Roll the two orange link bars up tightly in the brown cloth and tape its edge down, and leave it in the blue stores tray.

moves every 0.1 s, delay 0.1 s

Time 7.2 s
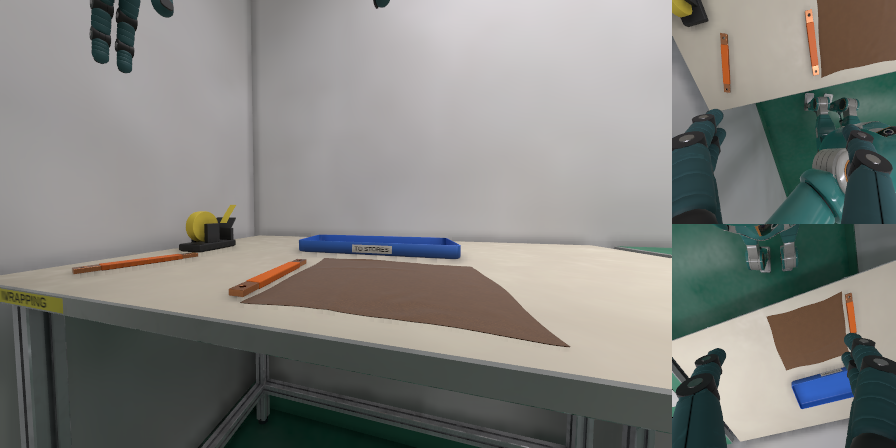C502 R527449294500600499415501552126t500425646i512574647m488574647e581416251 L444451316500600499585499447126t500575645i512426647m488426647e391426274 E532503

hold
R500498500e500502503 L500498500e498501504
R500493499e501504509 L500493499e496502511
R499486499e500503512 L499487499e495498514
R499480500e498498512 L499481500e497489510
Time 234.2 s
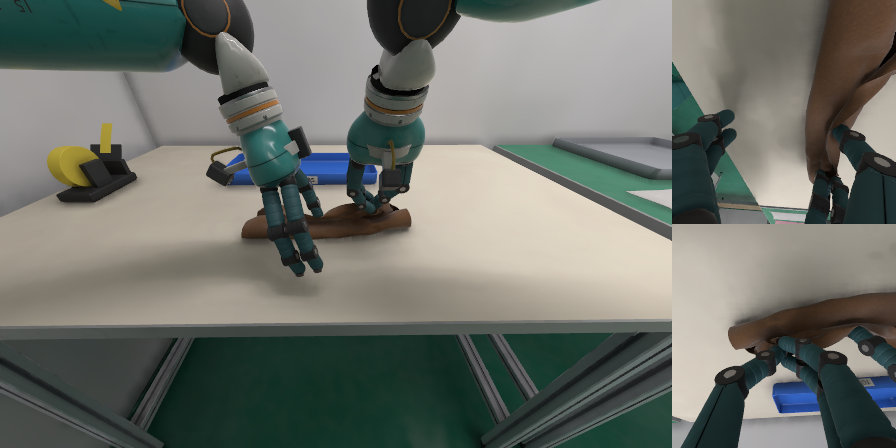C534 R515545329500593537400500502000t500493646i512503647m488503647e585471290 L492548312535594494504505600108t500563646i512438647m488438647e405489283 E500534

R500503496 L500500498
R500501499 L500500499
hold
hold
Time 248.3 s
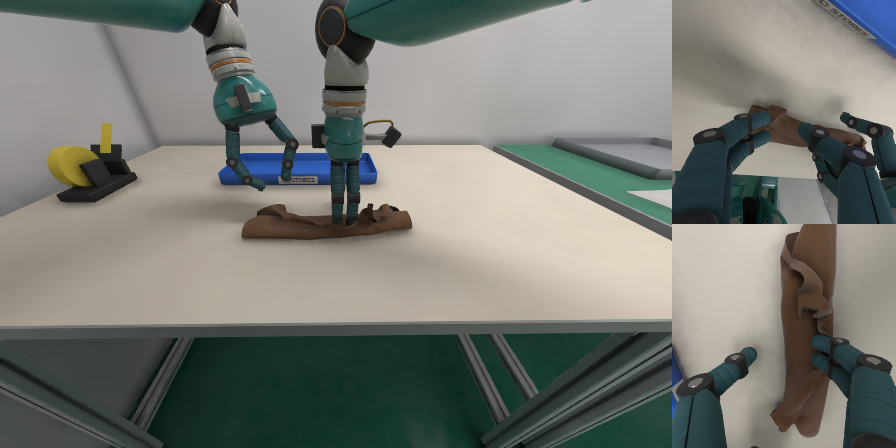C534 R503551336500600500507500400060t500461646i512538646m488538646e562475294 L473539341524596483593482534029t500524645i512477646m488478646e416480290 E500534

L502504501500517500500
L502504501500517500500
Rm500500501 L502504500500517501500
L502506500500513501500
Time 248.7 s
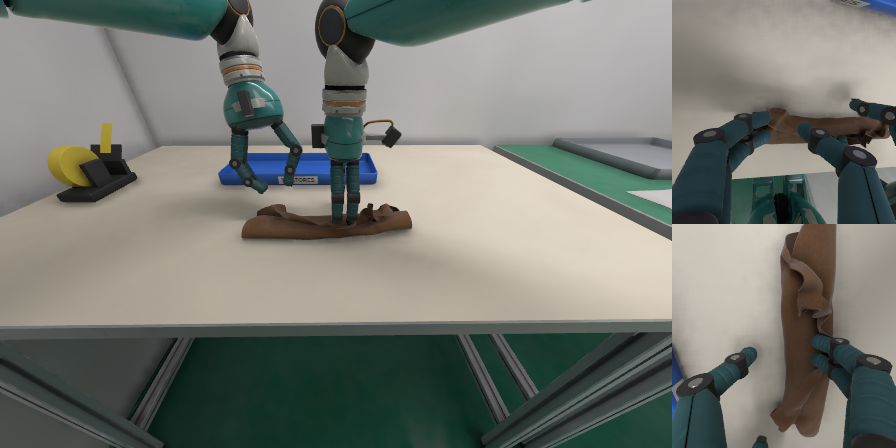C534 R503551336500600500507500400060t500461646i512538646m488538647e562475294 L473541342519595477598482509030t500524645i512477647m488478646e423480291 E500534

L502508499500509500500
L501510499
L502511498
L502512497
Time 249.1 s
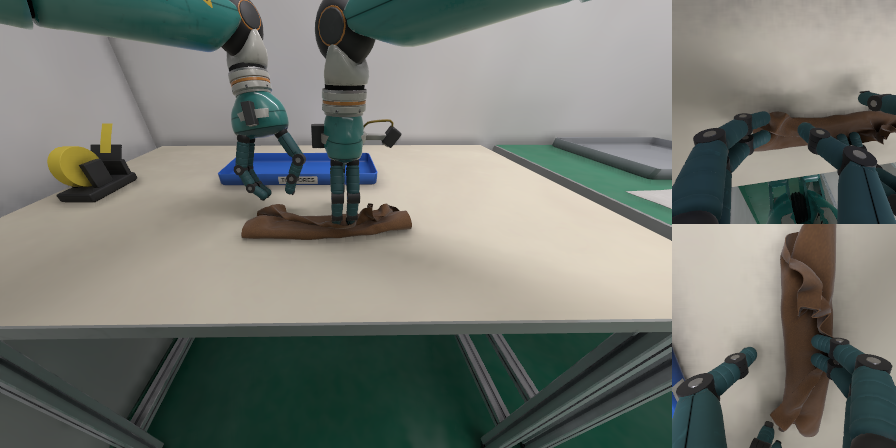C534 R503551336500600500507500400060t500461646i512538646m488538647e562475294 L474545341516596475598483498030t500524645i512477647m488478646e426481292 E500534

L501512497
Rm500499500 L501512498
L501511498
hold
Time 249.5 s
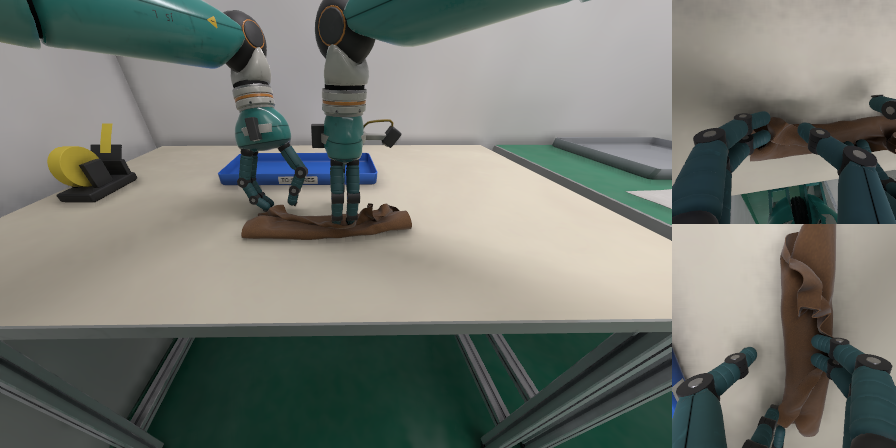C534 R503551336500600500507500400060t500461646i512538646m488538647e562475294 L475550340516595475598483498030t500524645i512477647m488478646e427483292 E500534

Rm500500499 L500502499
hold
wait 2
Rm500500501 Lt500497500i500504500m500503500
Lt500496500i500505500m500504500
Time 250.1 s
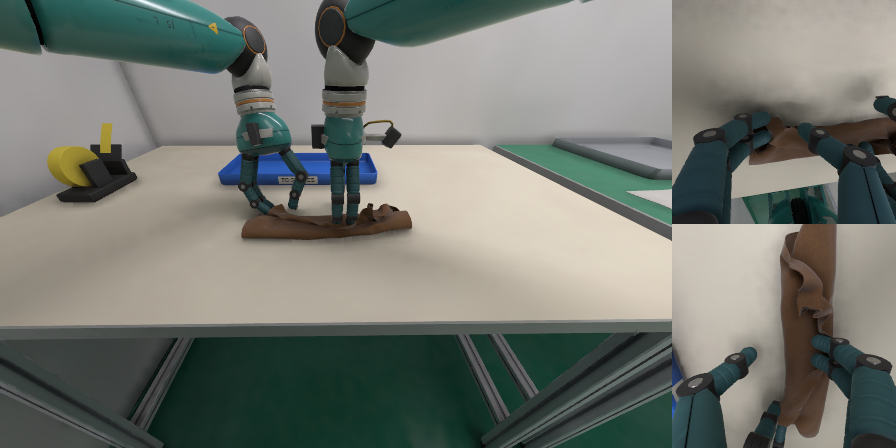C534 R503551336500600500507500400060t500461646i512538646m488538646e562475294 L475551339516596475598483498030t500524645i512477647m488478646e426484291 E500534

Lt500496500i500505500
Lt500496500i500505500m500504500
Lt500496500i500505500m500504500
Lt500496500i500505500m500504500
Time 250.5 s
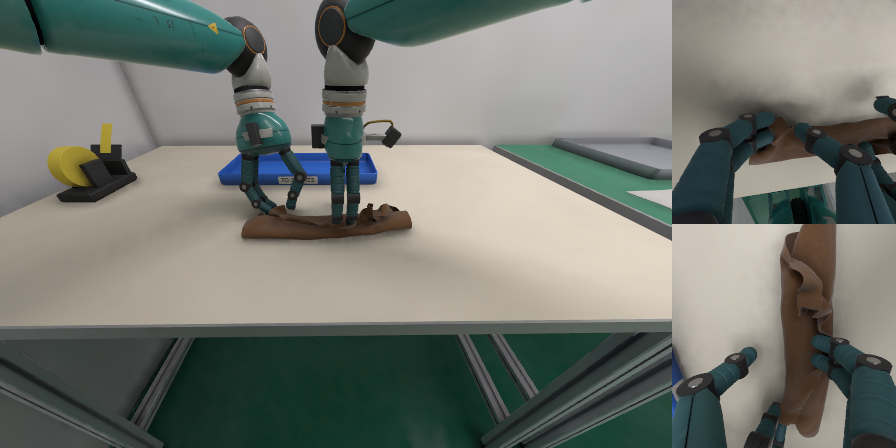C534 R503551336500600500507500400060t500461646i512538646m488538646e562475294 L475551339516596475598483498021t500520645i512482647m488481646e426484291 E500534

Lt500496500i500505500m500504500
Rm500500501 Lt500496500i500505500m500504500
Lt500496500i500505500m500504500
Lt500496500i500505500m500504500
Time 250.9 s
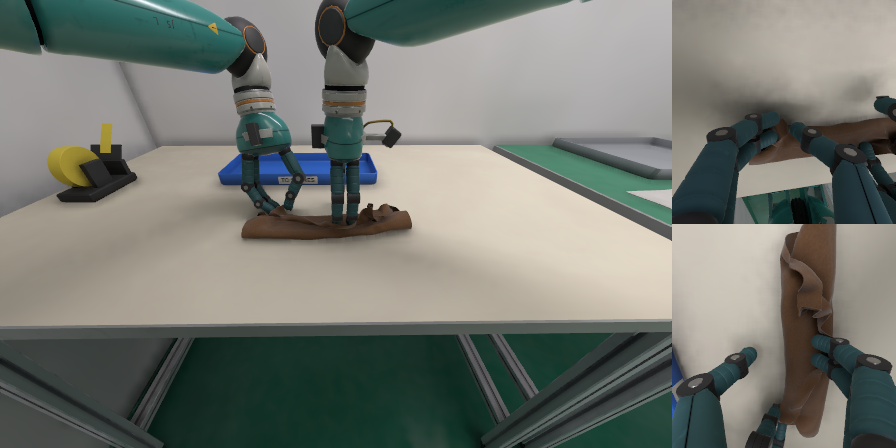C534 R503551336500600500507500400060t500461646i512538646m488538647e562475294 L475551339516596475598483498011t500515645i512488647m488486646e426484291 E500534

Lt500496500i500505500m500504500
Lt500496500i500506499m500504500
Lt500496500i500506499m500505500
Lt500496500i500505500m500505500
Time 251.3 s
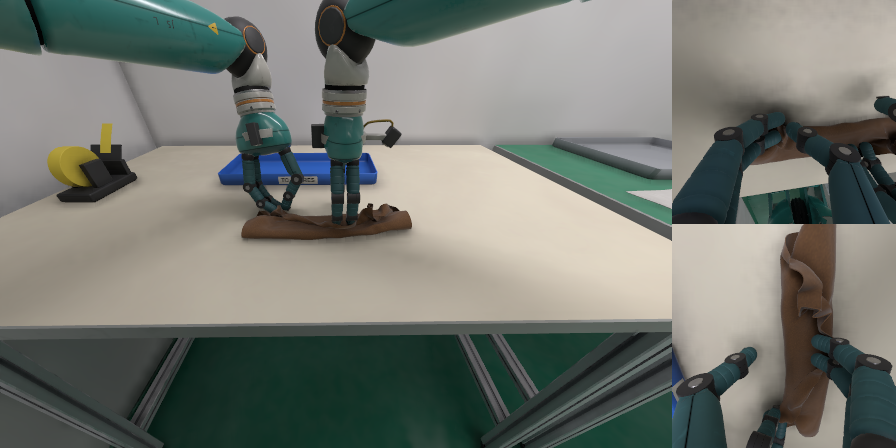C534 R503551336500600500507500400060t500461646i512538646m488538647e562475294 L475551339516596475598483498001t500510645i512494647m488490646e426484291 E500534

Lt500496500i500504500m500505500
Lt500496500m500505500
Lt500495500i500503500m500505500
Lt500494500m500506500
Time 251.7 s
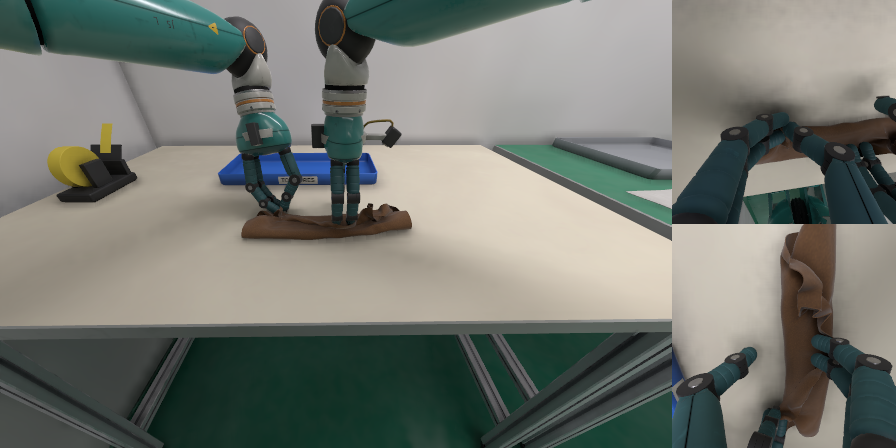C534 R503551336500600500507500400060t500461646i512538646m488538647e562475294 L475551339516596475598483498000t500507646i512497647m488494648e426484291 E500534

Lt500495498i500504499m500505498
Rm500500499 Lt500489494i500509496m500510495
Lt500483491i500512494m500515493
Li500512494
hold
Rm500500501
Li500510495
hold
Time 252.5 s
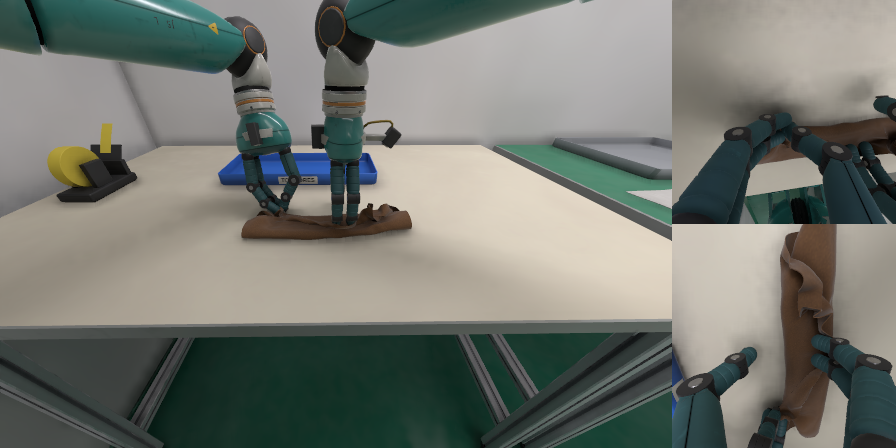C534 R503551336500600500507500400060t500461646i512538646m488538646e562475294 L475551339516596475598483498000t500506646i512500647m488495648e426484291 E500534

hold
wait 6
L500500501e500492502
Le500488503
L499496500506499500500
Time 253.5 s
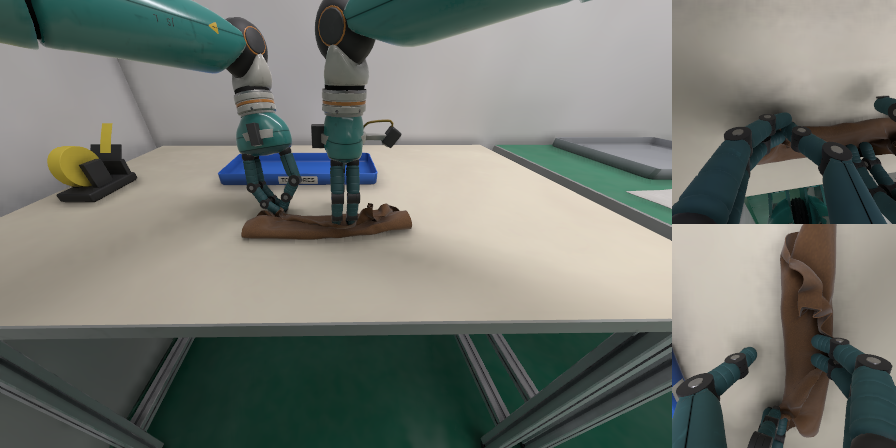C534 R503551336500600500507500400060t500461646i512538646m488538646e562475294 L475551340516596475598483498000t500506646i512500647m488495648e426483292 E500534

L498491497512498500500
L497489494516498500500
L497490492517497500500
L498492490518497499500
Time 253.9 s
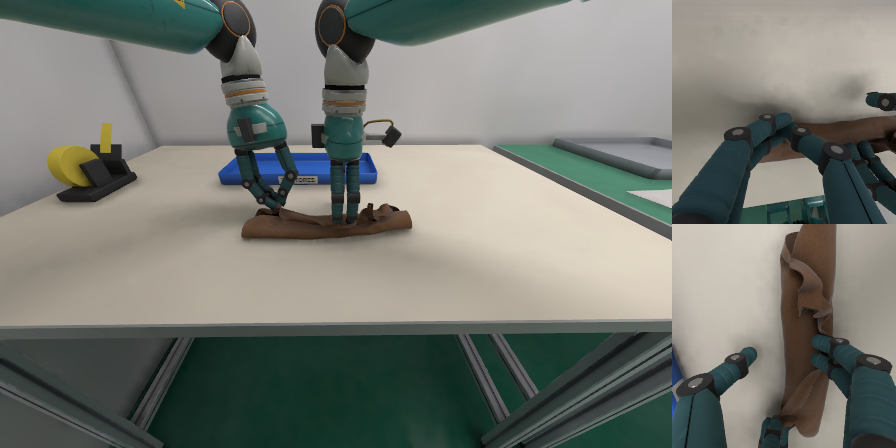C534 R503551336500600500507500400060t500461646i512538646m488538647e562475294 L474547338516599496599483498000t500505646i512500647m488495648e412477289 E500534

Rm500500501 L498493489518497499500
L497495489518497500500
L497496489518497500500
L497498488518497499500
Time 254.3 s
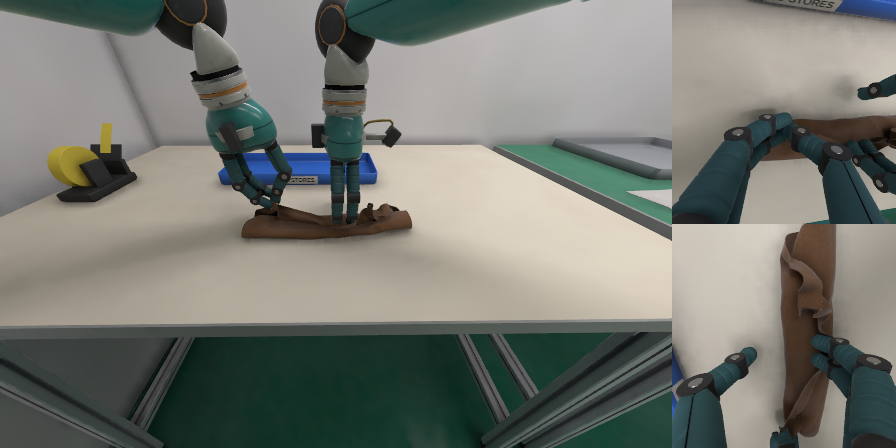C534 R503551336500600500507500400060t500461646i512538646m488538647e562475294 L473545334516597520599484498000t500505646i512500647m488495648e402475284 E500534

L497500488518497499500
L498501488518497499500
L498502488518497500500
L497504488518497500500
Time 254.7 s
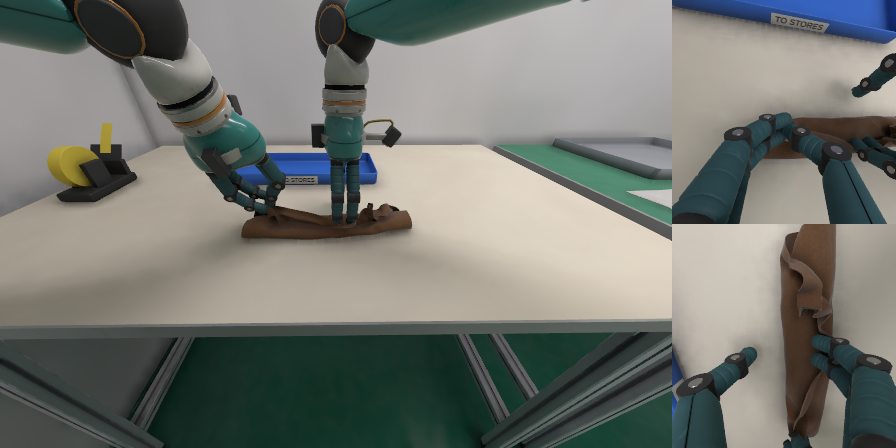C534 R503551336500600500507500400060t500461646i512538646m488538647e562475294 L472545329516588545598483498000t500505646i512500647m488495648e394476279 E500534

L497505488517497500500e494517491
Rm500501500 L498506489515497500500m500515493e497514494
L501504491512498499500e503503501
Rm500500499 L502503492510499500500e512478514
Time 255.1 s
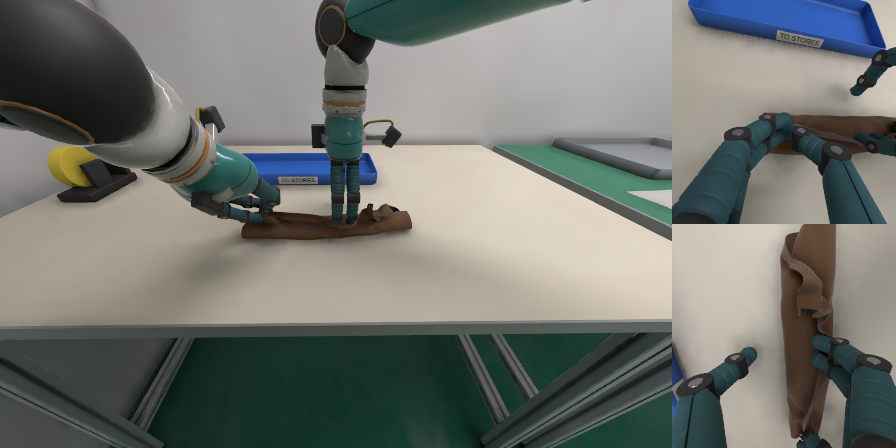C534 R503551336500600500507500400060t500461646i512538646m488538647e562475294 L471547324514575565599483499000t500505646i512500647m488494648e391483276 E500534

L500500496507499500500e515468518
Le509480510
hold
Rm500500501
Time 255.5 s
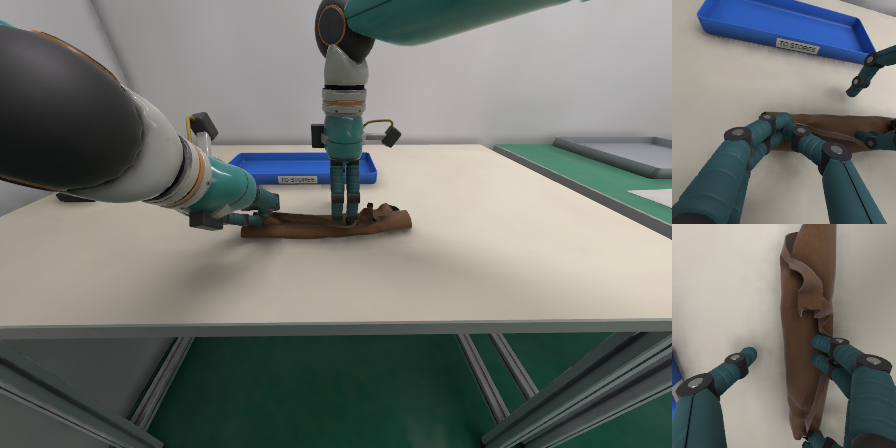C534 R503551336500600500507500400060t500461646i512538646m488538646e562475294 L470547322513570571599483499000t500505646i512500647m488495648e395474281 E500534

hold
hold
hold
hold
hold
hold
hold
hold
hold
Rm500500501
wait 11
Rm500501500
hold
hold
hold
hold
hold
hold
Rm500500499
hold
hold
Rm500500501
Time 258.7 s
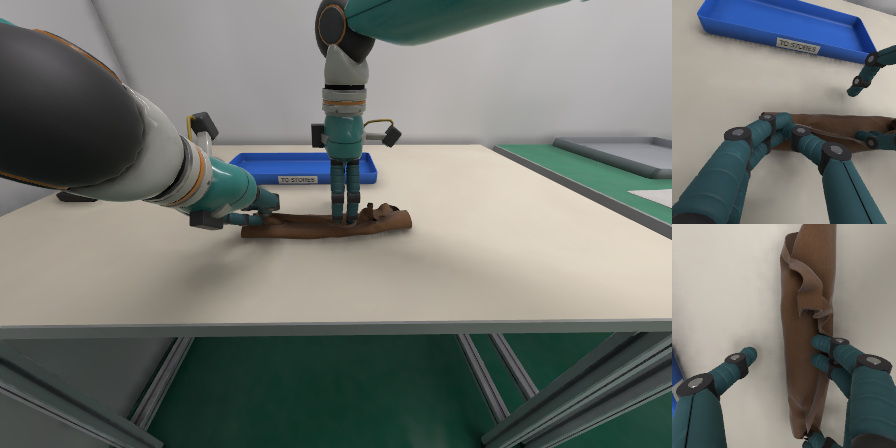C534 R503551336500600500507500400060t500461646i512538646m488538646e562475294 L470547322513570570599483499000t500505646i512500647m488495648e395474281 E500534

hold
hold
hold
hold
hold
hold
hold
hold
hold
hold
hold
Rm500500501
hold
hold
hold
hold
hold
hold
hold
hold
hold
hold
hold
Rm500500499
hold
hold
hold
Rm500500501
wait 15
Rm500500501
hold
hold
hold
hold
hold
hold
hold
hold
hold
hold
Rm500500499
hold
hold
hold
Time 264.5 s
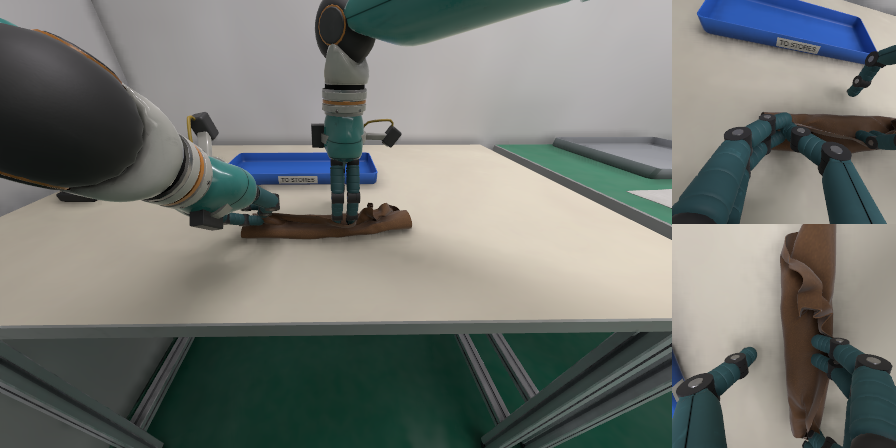C534 R503551336500600500507500400060t500461646i512538646m488538646e562475294 L470547322513570570599483499000t500505646i512500647m488495648e395474281 E500534

Rm500500501
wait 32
Rm500500501
hold
hold
hold
hold
hold
hold
hold
hold
hold
Rm500501500
hold
hold
hold
hold
hold
hold
hold
Rm500500499
hold
hold
hold
Rm500500501
hold
hold
hold
hold
hold
hold
Rm500500501
hold
hold
hold
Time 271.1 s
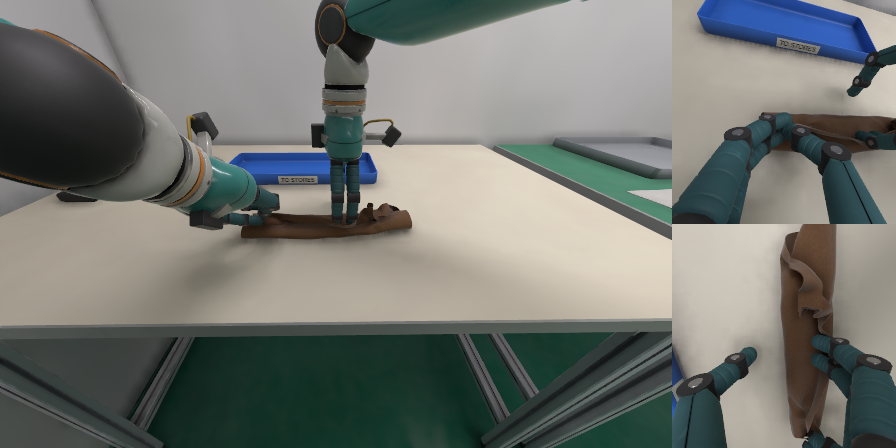C534 R503551336500600500507500400060t500461646i512538646m488538647e562475294 L470547322513570570599483499000t500505646i512500647m488495648e395474281 E500534

hold
L499502498
L498504496498501500500
L498505495497501500500
L499504496496501500500
L499503496495501500500
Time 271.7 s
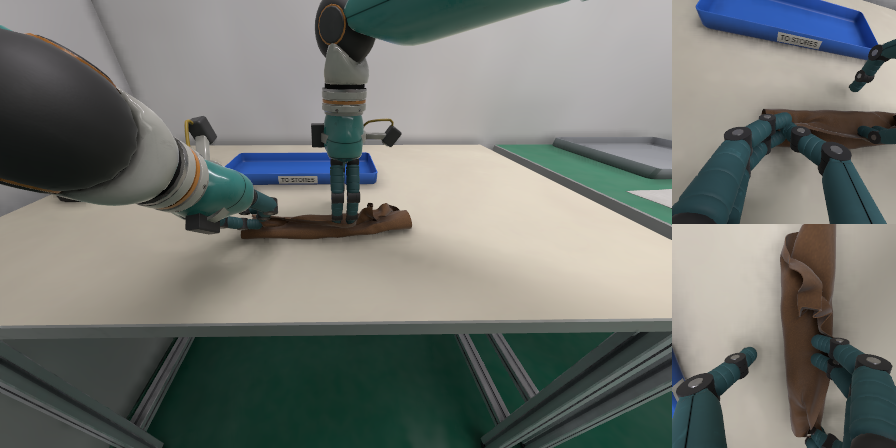C534 R503551336500600500507500400060t500461646i512538646m488538647e562475294 L470548321514571569599483498000t500505646i512500647m488495648e395474280 E500534

L498502497495501500500
hold
hold
Lt500489495i500507497m500511495
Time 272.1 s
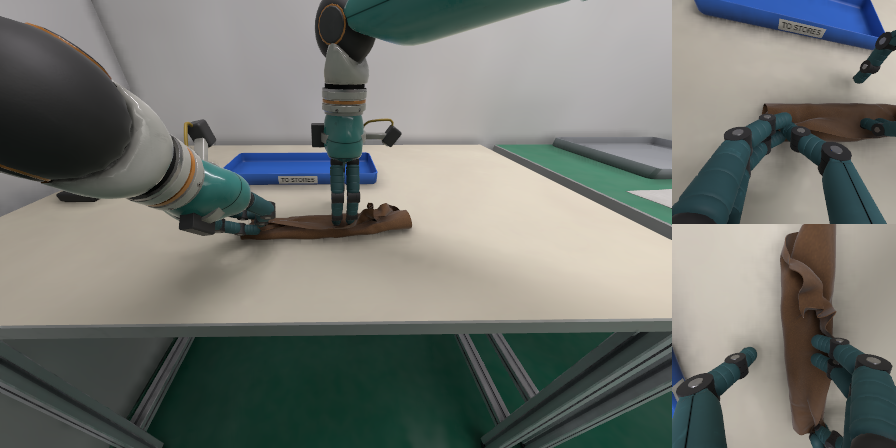C534 R503551336500600500507500400060t500461646i512538646m488538647e562475294 L469549319515575564598483498000t500505646i512500647m488495648e394473280 E500534

Lt500492497i500505498m500509496
Rm500500499
hold
Li500505497
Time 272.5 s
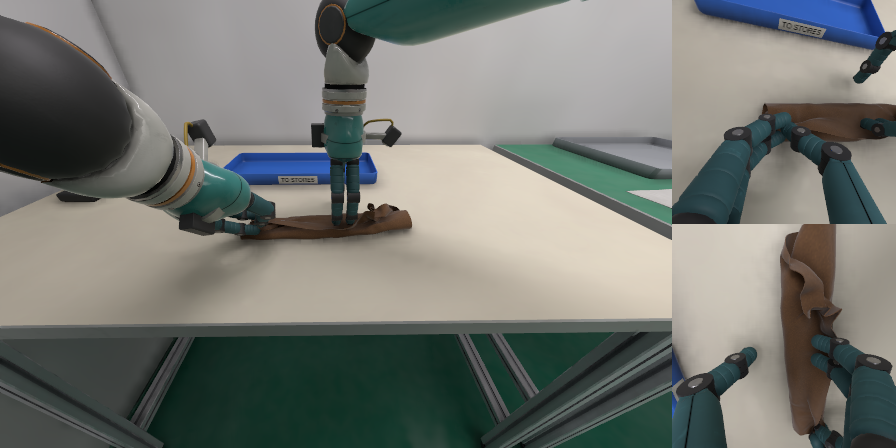C534 R503551336500600500507500400060t500461646i512538646m488538647e562475294 L469549319515575564598483498000t500505646i512499647m488495648e394473280 E500534

hold
Rm500500501 Lt500496497i500501498m500505497
Lt500506499i500491500m500495498
L500500500499500500500t500514499i500486499m500486498
Lt500516500i500485500m500485499
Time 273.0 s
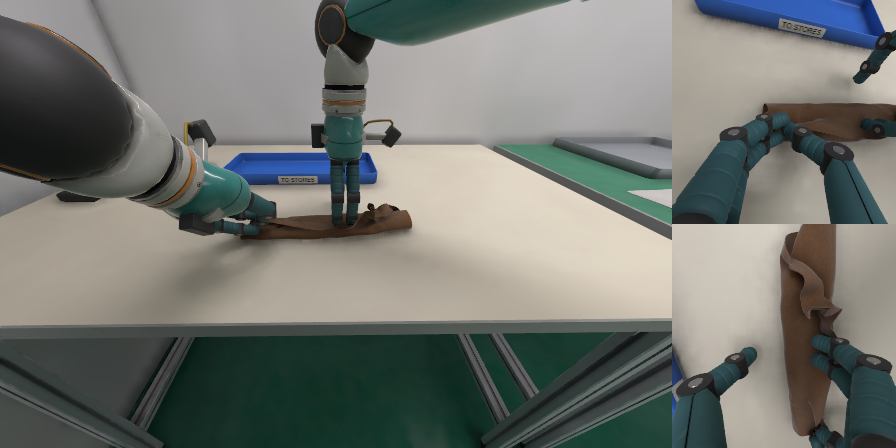C534 R503551336500600500507500400060t500461646i512538646m488538646e562475294 L469549319514575564598483498000t500507645i512496646m488493647e394473280 E500534

Li500487500
L501499500t500505500
L501499500499500499500m500498500
hold
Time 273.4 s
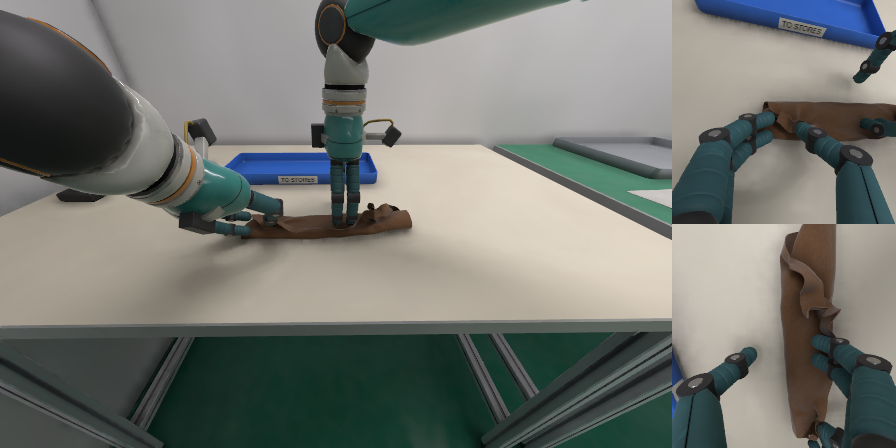C534 R503551336500600500507500400060t500461646i512538646m488538646e562475294 L470549319515576563598483498023t500521645i512481646m488480647e394472280 E500534

L499499499499500500500
L498499497
L498496496497501500500
L497494495495501500500
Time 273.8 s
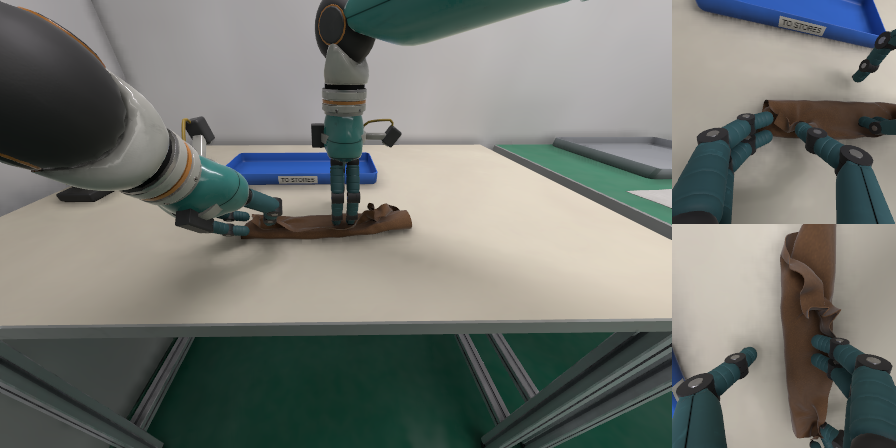C534 R503551336500600500507500400060t500461646i512538646m488538647e562475294 L469548318515577562598482498024t500521645i512480646m488480647e393472280 E500534

L496489494492501501500
L495486494490502501500
L494484498488502500500e495469496
L494484502485502500500e498468496
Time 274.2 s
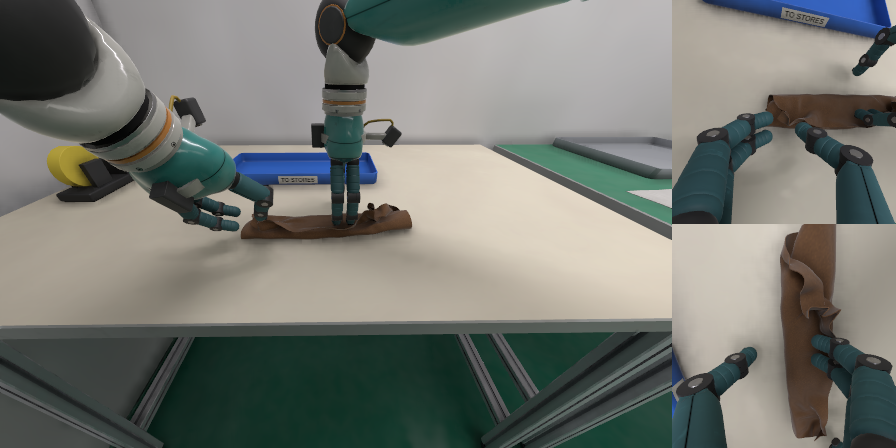C534 R503551336500600500507500400060t500461646i512538646m488538647e562475294 L467543316516585550598482498024t500521645i512480646m488480647e391461278 E500534

L493485508484503501500e500471497
L492485512483503501500
L492487513482503500500
Rm500500501 L494485514482503500500
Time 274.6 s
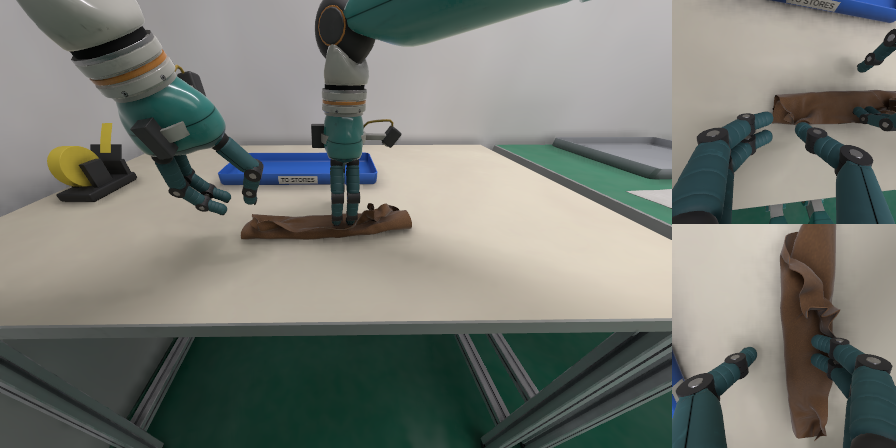C534 R503551336500600500507500400060t500461646i512538646m488538646e562475294 L464537319517594531599483498024t500521645i512480646m488480647e391453277 E500534

L496490509488502500500
L499496503495501500500
hold
L500500500
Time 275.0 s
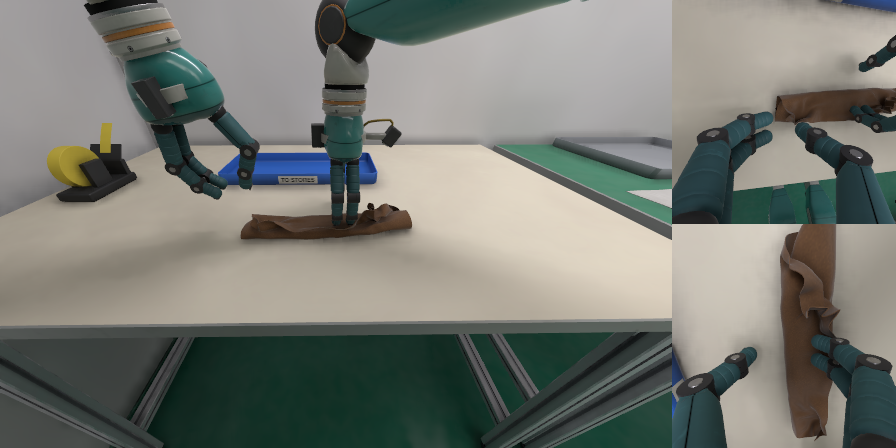C534 R503551336500600500507500400060t500461646i512538646m488538647e562475294 L463534322518597517598482498024t500521645i512480646m488480647e393449278 E500534

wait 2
R500497498t500493500i500507500m500507500
R500494495501499500500t500492500i500508500m500510500
R500492492
R501494490m500504500
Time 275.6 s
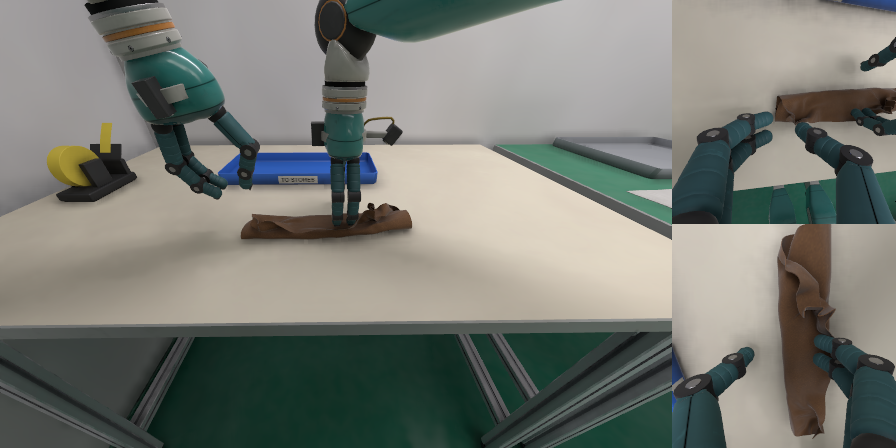C534 R503550335500600500508500400069t500456646i512542647m488543647e563474294 L463534322518597517598482498024t500521645i512480646m488480647e393449278 E500534

R502496488
R501499487m500499500
R501502489
R501505491
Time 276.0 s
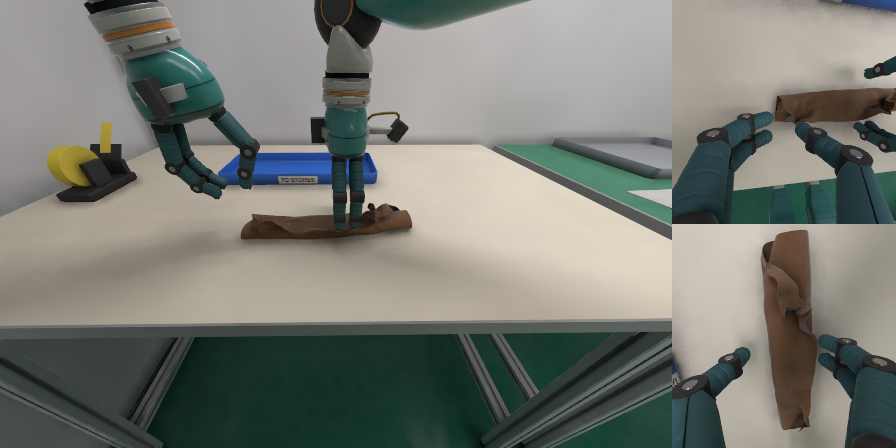C534 R503548330500600501508501400075t500453646i512545646m488547647e567473294 L463533322518597517598482498024t500521645i512480646m488480647e393449278 E500534

R500508494
R500509497
R500509499
R500509500
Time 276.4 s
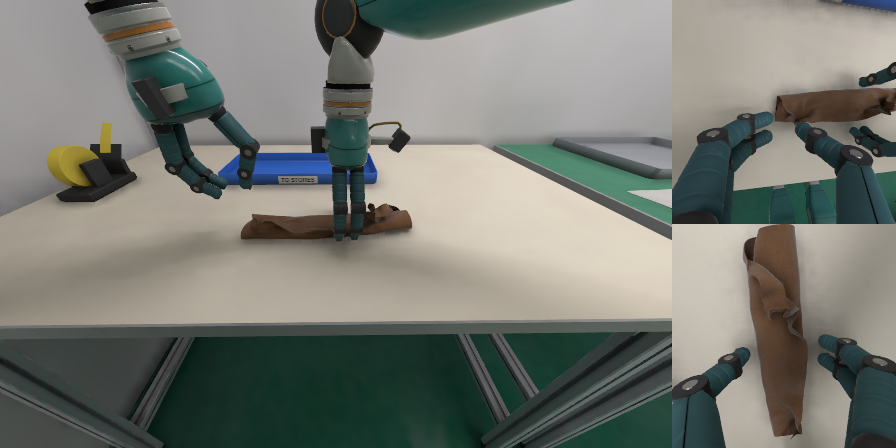C534 R504551327500600501508501400075t500453646i512546646m488546647e568475294 L463534322518597517598482498024t500521645i512480646m488480647e393449278 E500534

R500506500
hold
hold
Rt500504500i500496500m500497500
Ri500495500m500496500
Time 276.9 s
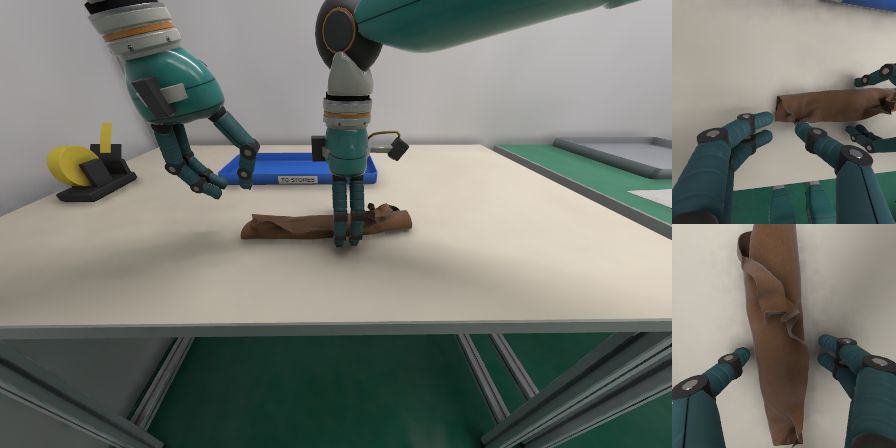C534 R504553327500600501508501400074t500454646i512545646m488546647e568476293 L463534322518597517598482498024t500521645i512480646m488480647e393449278 E500534

R500500501t500505500i500495500m500496500
Rt500505500i500495500m500496500
Ri500495500m500495500
Rt500505500i500495500m500495500
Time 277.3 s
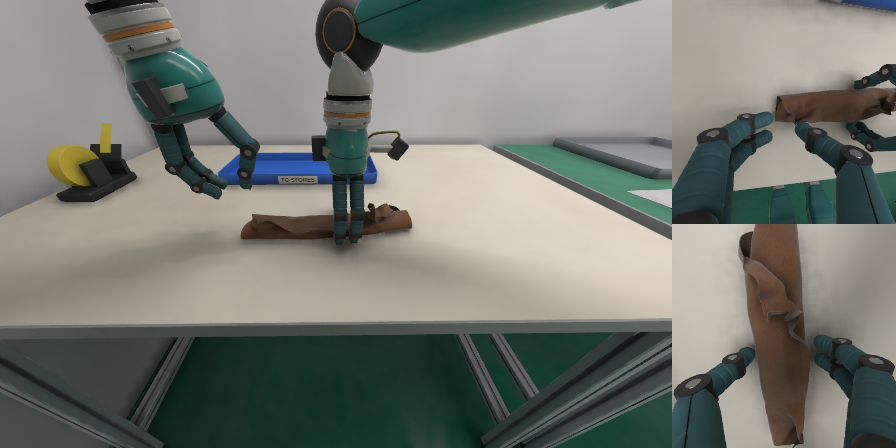C534 R504553327500600501508501400064t500459646i512540646m488541647e568476293 L463534322518597517598482498024t500521645i512480646m488480647e393449278 E500534

Rt500505500i500495500m500495500
Rt500505500i500495500m500495500
Rt500505500i500495500m500495500
Rt500505500i500495500m500495500
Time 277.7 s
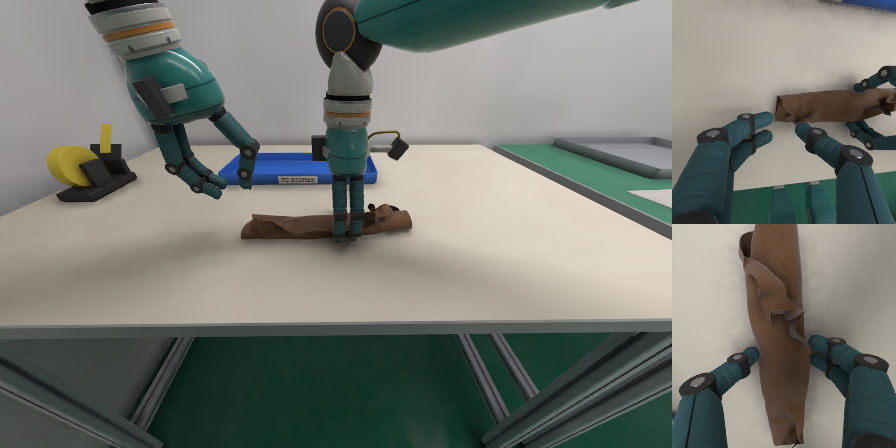C534 R504553327500600501508501400053t500464646i512534646m488536647e568476293 L463534322518597517598482498024t500521645i512480646m488480647e393449278 E500534

Rt500505500i500495500m500494500
Rt500505500i500495500m500494500
Rt500506500i500495500m500494500
Ri500495500m500494499
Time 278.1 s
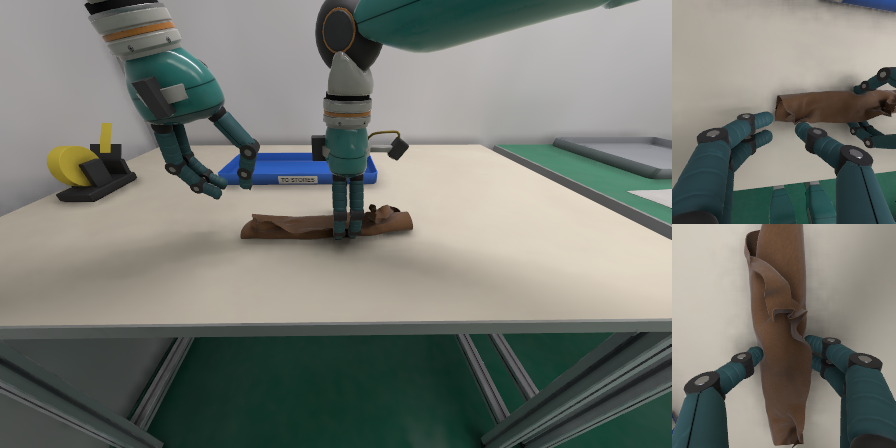C534 R504553327500600501508501400044t500468646i512529647m488530647e568476293 L463534322518597517598482498024t500521645i512480646m488480647e393449278 E500534

Rt500502499i500495500m500494499
Ri500494500m500493499
Rt500502499
Rt500501500i500494500
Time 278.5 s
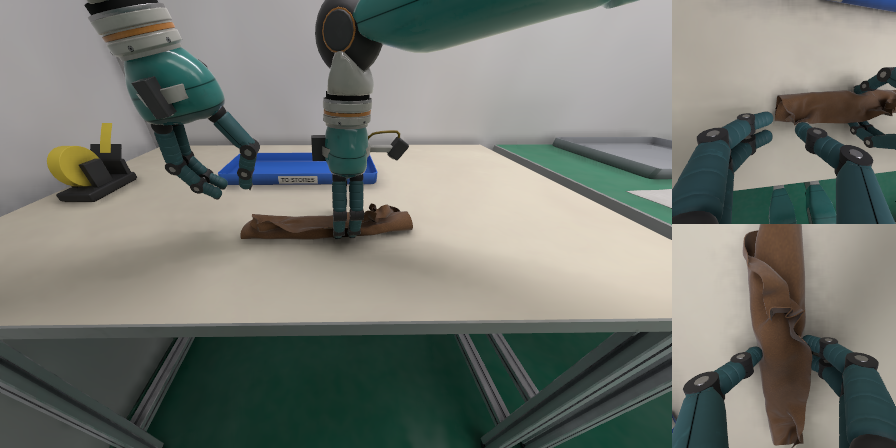C534 R504553327500600501508501400043t500467646i512527647m488528647e568476294 L463534322518597517598482498024t500521645i512480646m488480647e393449278 E500534

Ri500493499m500494499
hold
Rt500502499i500493499m500494499
Rt500502499i500493499
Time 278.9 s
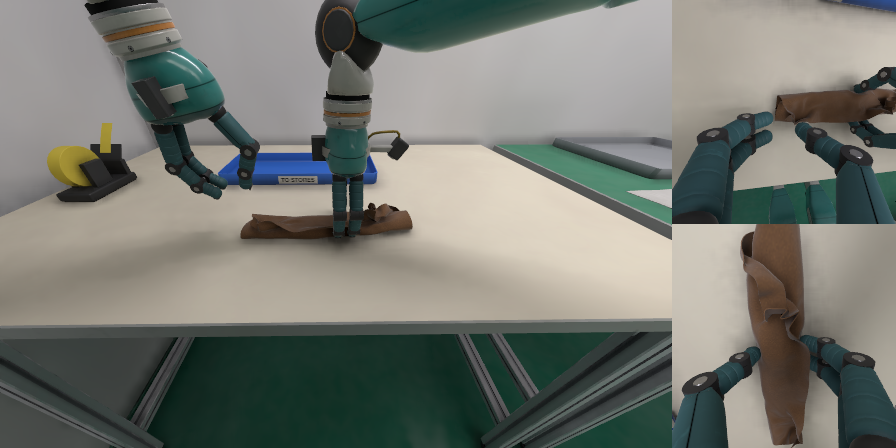C534 R504553327500600500508501400043t500465646i512525647m488526647e568476294 L463534322518597517598482498024t500521645i512480646m488480647e393449278 E500534

Rt500501499i500493499m500494499
Ri500498499
Rt500501500m500494500
Rt500501500
Rm500494500
Rt500504499i500497499m500496498
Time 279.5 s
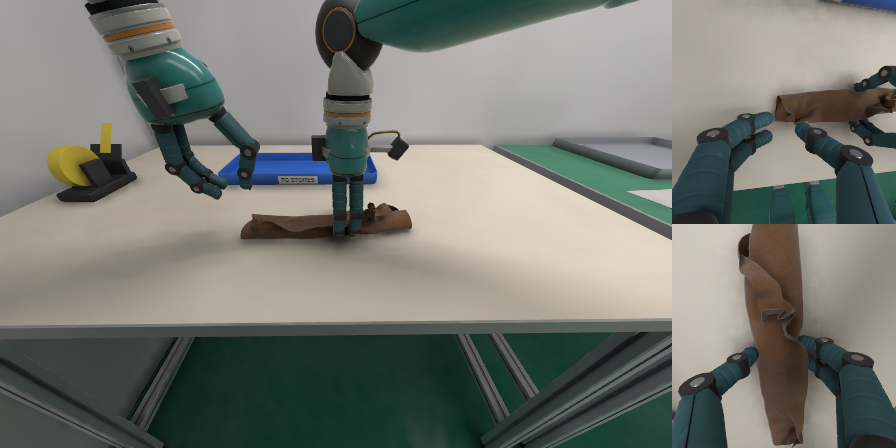C534 R504553327500600500508501400043t500463646i512522647m488524647e568476294 L463534322518597517598482498024t500521645i512480646m488480647e393449278 E500534

Rt500510498i500493498m500491497
Rt500516497i500489497m500487496
Rt500517496i500488496m500486495
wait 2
R500501501t500512498i500491498m500489497
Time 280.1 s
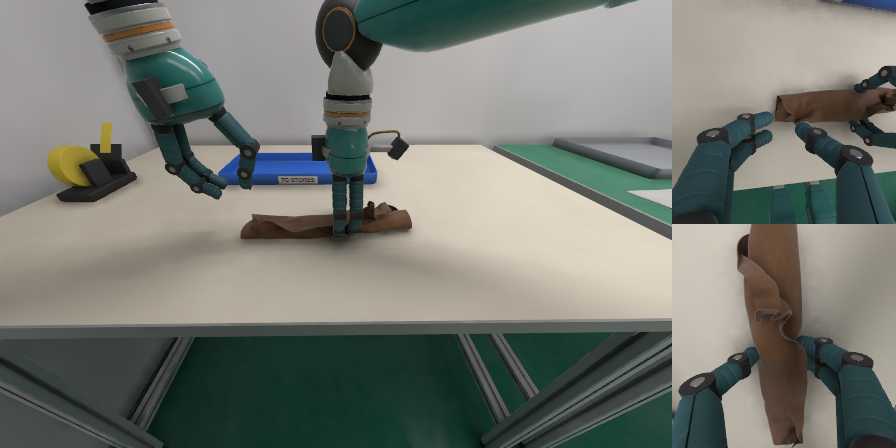C534 R504553327500600501508501400040t500465645i512522646m488523647e568476294 L463534322518597517598482498024t500521645i512480646m488480647e393449278 E500534

Rt500507499i500495499m500493498
Rt500505499i500496499
Rm500493498
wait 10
R500500501 L486498516496500503500t500502500i500498500m500498500
L472495532493501507500
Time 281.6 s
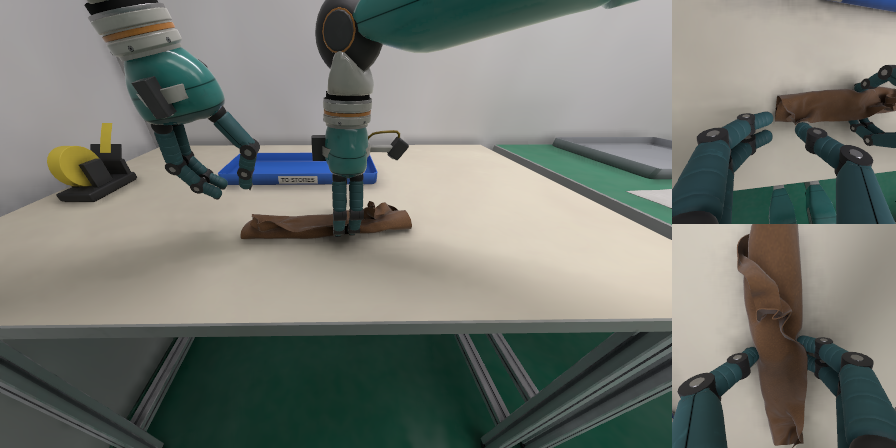C534 R504553327500600501508501400041t500464645i512522646m488523647e568476294 L463534323517597517599483498024t500521645i512480646m488480647e393449278 E500534

L466494538492501508500
L466494538492500508500
L467495538492500508500
L469495535493501508500
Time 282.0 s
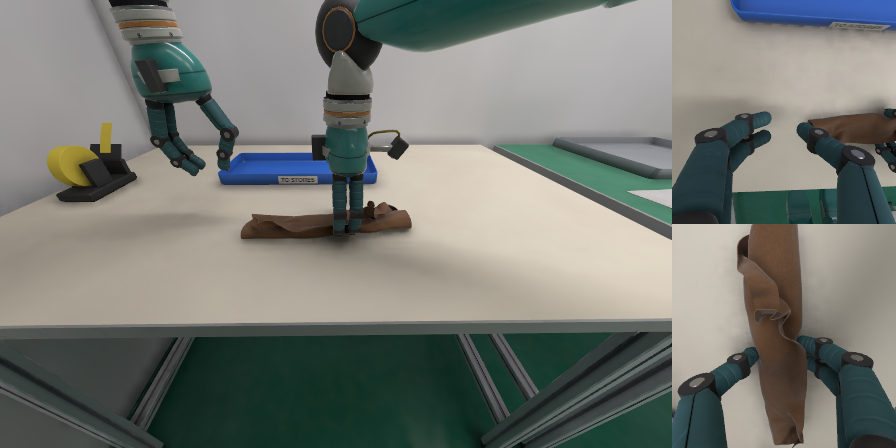C534 R504553328500600501508501400041t500464645i512522646m488523647e568476294 L448531339506600505600494499028t500523645i512478646m488478647e397451281 E500534

L480497522496501505500
L493499508499500502500
hold
R500500500
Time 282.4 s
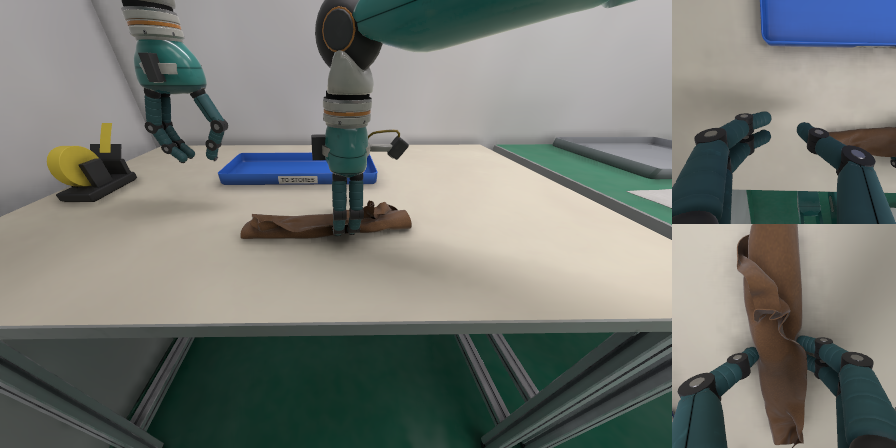C534 R504553328500600501508501400041t500464645i512522646m488523647e568476293 L441530347500600500600500498028t500523645i512478646m488478647e403453285 E500534

hold
hold
Rm500494499
hold
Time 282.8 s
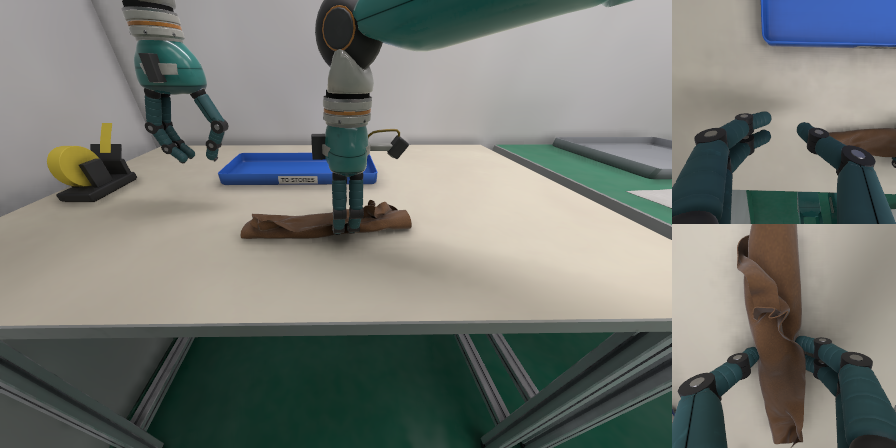C534 R504552328500600501508501400039t500465645i512520646m488521646e568476294 L441530347500600500600500498028t500523645i512478646m488478647e403453285 E500534

hold
hold
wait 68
R500501501t500505500i500498500m500497499
R500501502t500504500i500503501m500502500
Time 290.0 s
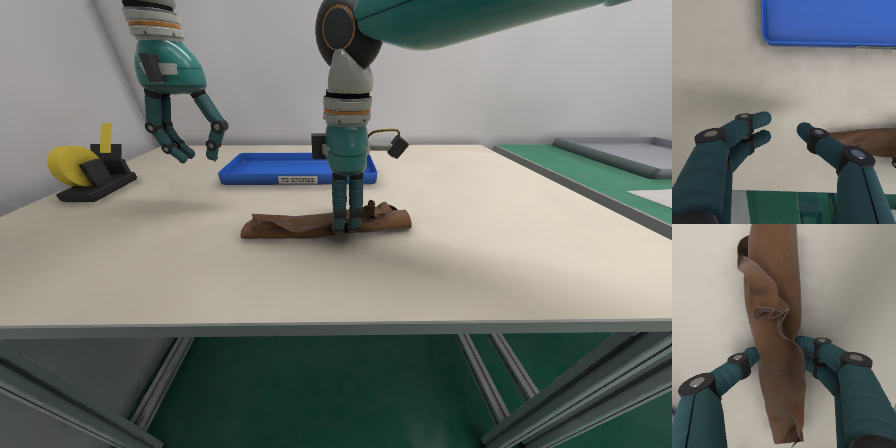C534 R504552328500600501508501400038t500465645i512520646m488521646e568476294 L441530347500600500600500498028t500523645i512478646m488478647e403453285 E500534

R500502503t500503500i500509501m500508500
Rt500501500i500511500m500510500
R500503501t500501500i500510500m500509500
Ri500506500
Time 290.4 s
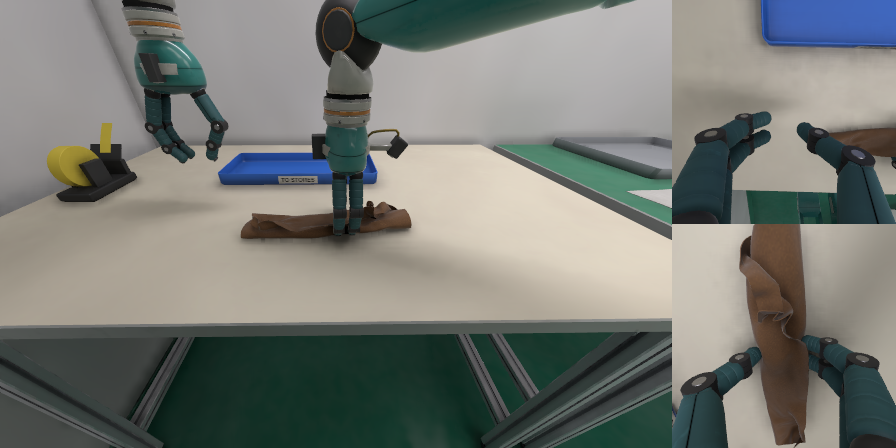C534 R504553329500600500508501400046t500467645i512530646m488530647e567476294 L441530347500600500600500498028t500523645i512478646m488478647e403453285 E500534

R500501500i500502500m500502500
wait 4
Rt500501501
R500501500t500505500i500495500m500495500
hold
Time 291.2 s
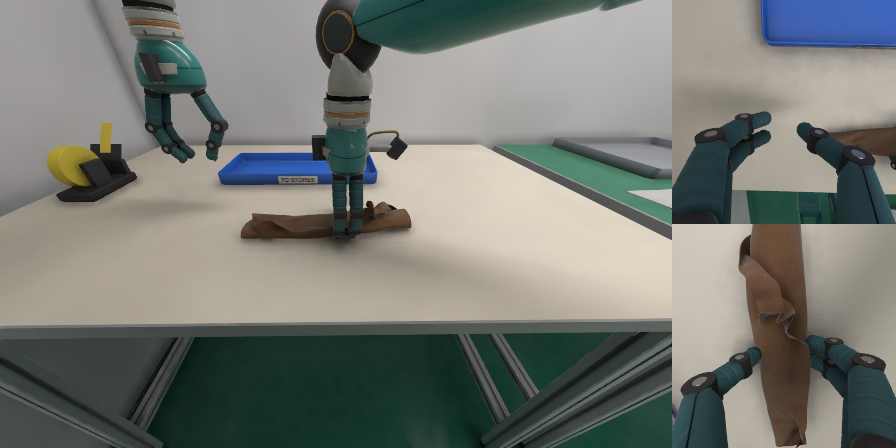C534 R504553329500600501508501400048t500467645i512532646m488532647e567476294 L441530347500600500600500498028t500523645i512478646m488478647e403453285 E500534

Rt500506500m500495500
R500502499t500505500i500495500m500495500
R500502500t500501500m500495500
R500501500i500495500m500494500
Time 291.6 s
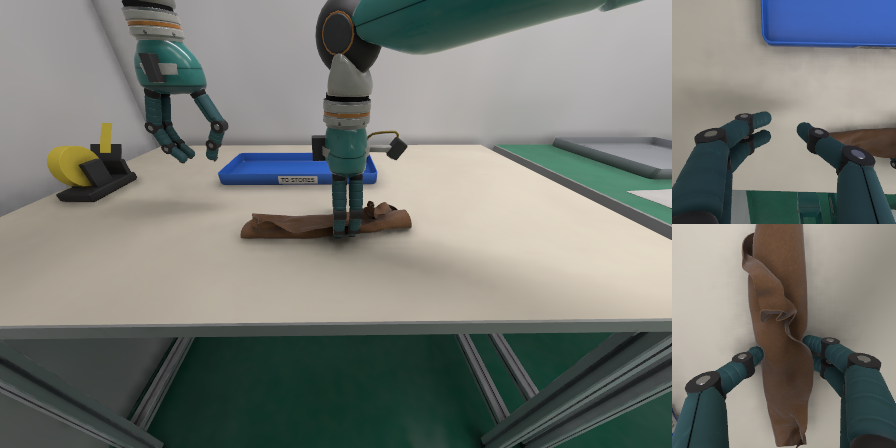C534 R503553329500600501508501400043t500469646i512528647m488530647e567476294 L441530347500600500600500498028t500523645i512478646m488478647e403453285 E500534

R500501500i500495500
Ri500495500m500493499
Rt500502499i500494499m500493499
Rt500502499
